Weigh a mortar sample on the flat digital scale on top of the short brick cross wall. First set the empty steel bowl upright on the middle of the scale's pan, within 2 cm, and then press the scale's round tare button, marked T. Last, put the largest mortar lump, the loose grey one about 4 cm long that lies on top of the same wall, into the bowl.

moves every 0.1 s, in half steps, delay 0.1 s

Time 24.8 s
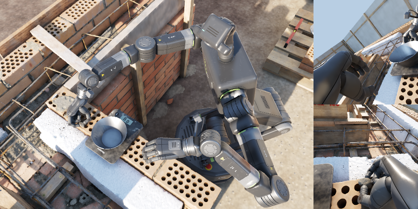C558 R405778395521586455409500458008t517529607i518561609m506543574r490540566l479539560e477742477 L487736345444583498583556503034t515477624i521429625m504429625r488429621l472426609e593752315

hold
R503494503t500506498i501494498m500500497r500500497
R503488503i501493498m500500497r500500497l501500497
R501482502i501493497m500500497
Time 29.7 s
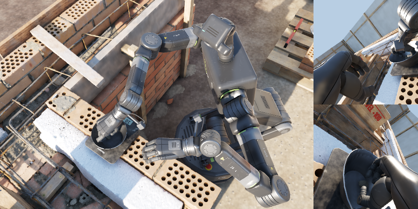C558 R438768376477597504424485437013t518527607i518566608m506544570r490540562l479540556e483727469 L487737345445583498583556503034t515477624i521429625m504429625r488429621l472426609e593751315

R509410514495500503500r500500502
R514416526490500506500m500500501r500500502
R519434540481500510500l500500502
R525450551472500514500r500500501
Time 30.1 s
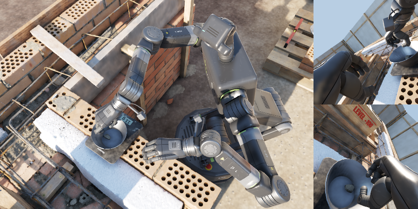C558 R439751378476597501424481437012t518528607i518566608m506543574r490540565l478539558e484719472 L487737345444583498583556503034t515477624i521429625m504429625r488429621l472426609e593751315

R529462558470500515500
R532466563467500517500
R534468562467500517500
R534468562470500515500
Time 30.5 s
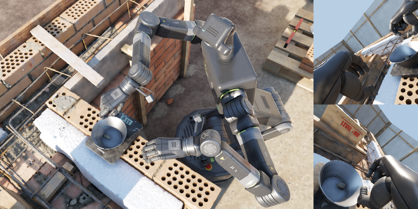C558 R444742389465592482427461443012t518528607i518566608m506544574r490540566l478539560e479715491 L487736345444583498583556502034t515477624i521429625m504429625r488429621l472426609e593751315

R533468559470500515500
R531468559470500515500
R530472555472500514500
R525476549474500512500
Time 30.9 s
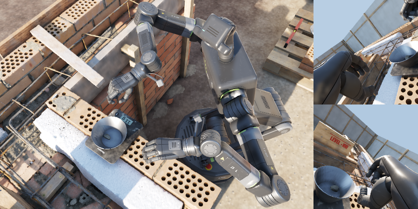C558 R450736400455581462433441454012t518528607i518566608m506544574r490540566l478539560e478717509 L487736345444583498583556503034t515477624i521429625m504429625r488429621l472426609e593751315

R519480540481500510500
R515484530486500507500
R511490515491500504500
R504496507
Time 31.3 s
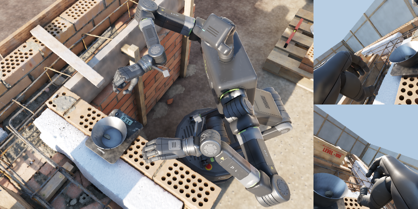C558 R454731407449571451438431464012t518528607i518566608m506544574r490540566l478539560e478721518 L487736345444583498583556502034t515477624i521429625m504429625r488429621l472426609e593751315

hold
hold
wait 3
R500498502
hold
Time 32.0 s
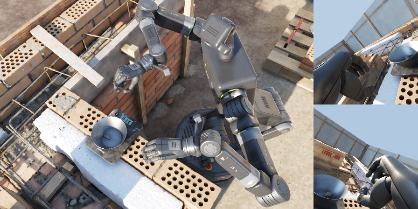C558 R454731408449570450438429465012t518528607i518566608m506544574r490540566l478539560e478721519 L487737345444583498583556503034t515477624i521429625m504429625r488429621l472426609e593751315

hold
hold
hold
hold
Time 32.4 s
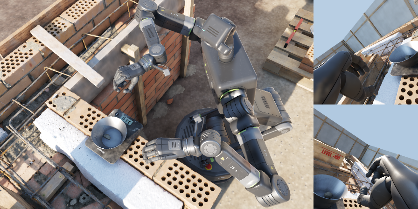C558 R454731408449570450438429465012t518528607i518566608m506544574r490540566l478539560e478721519 L487737345444583498583556503034t515477624i521429625m504429625r488429621l472426609e593751315

hold
hold
hold
hold
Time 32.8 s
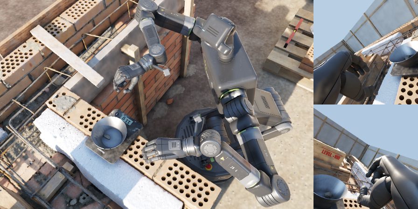C558 R454731408449570450438429465012t518528607i518566608m506544574r490540566l478539560e478721519 L487737345444583498583556503034t515477624i521429625m504429625r488429621l472426609e593751315

done
